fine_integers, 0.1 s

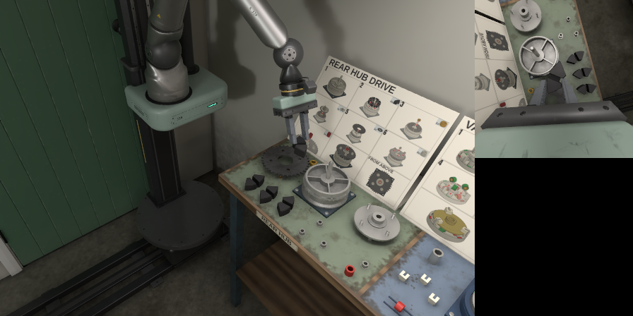R 561 111 964, 40 -7 -91, -18 -98 0, 30. Base. Camera 1063 -514 1559, -59 48 -65, 62 78 1
56144,11093,96368,30235,-2770,6369,3048,0,0,0

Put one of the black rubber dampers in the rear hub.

60180,14236,98585,30922,1983,6511,2715,0,1,0
